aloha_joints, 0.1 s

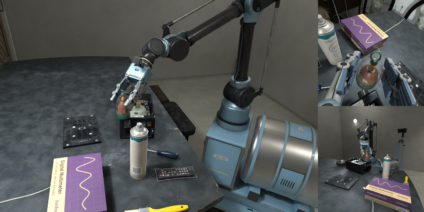R joints -54 9 114 32 47 137, 615 668 206, 7 78 -62, 100 -10 -1, 52. Camera 185 1304 631, 35 -79 -50, -90 -44 7
[-0.949, 0.153, 1.998, 0.566, 0.816, 2.385, 0.43]

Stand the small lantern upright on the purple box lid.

[-0.973, 0.258, 1.980, 0.647, 0.869, 2.274, 0.35]
